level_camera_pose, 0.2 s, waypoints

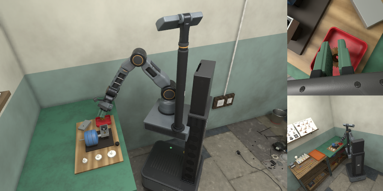R -354 846 1011, -43 71 -55, -79 0 62, 13. Base. Camera 931, -3 56 83, 100 6 0
R412712503457571445421500562013 B500500500

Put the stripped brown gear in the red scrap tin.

R411716503457571445421500562000
